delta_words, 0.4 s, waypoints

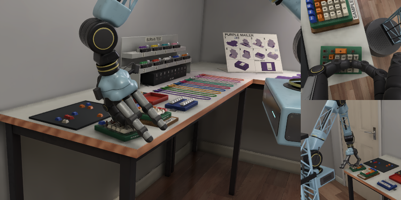R -56 306 937, 27 93 27, 71 0 -71, 0, tips 0 -13 158, 30 121 160, 0 10 161, -30 124 157. Camera 340, 1 24 97, 100 -4 0

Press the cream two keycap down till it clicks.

R down 12t500503499i500501499m500494498r500498502
